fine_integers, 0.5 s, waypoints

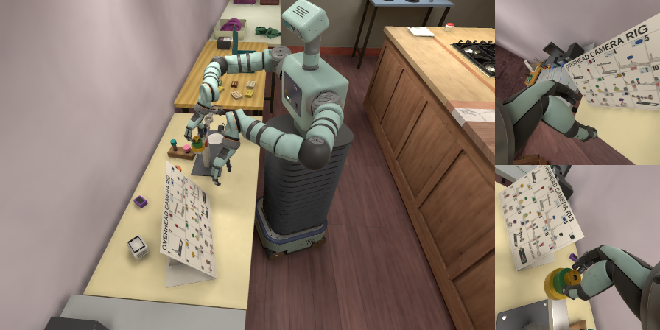R 532 15 1040, 0 -1 -100, 92 39 -1, 34, tips 13 16 105, 18 63 105, 4 63 105. L 476 298 1069, -5 5 -100, -77 -64 1, 59, tips 13 -3 105, 18 -75 105, 3 -75 106. Base. Camera 571 947 1762, -20 -68 -70, -96 29 -1
53170,1489,103987,17284,26198,-188,3429,1290,1597,10466,1804,6267,10546,351,6306,10536,47613,29776,106935,-28170,13303,1124,5910,1286,-343,10468,1754,-7497,10548,342,-7529,10569,0,0,0

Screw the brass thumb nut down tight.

53155,1220,104045,1839,31385,-122,3448,1302,1569,10468,1805,6248,10544,348,6304,10532,47617,29739,106944,-28159,13296,1133,5951,1292,-346,10469,1750,-7518,10546,346,-7550,10571,4,-11,-4
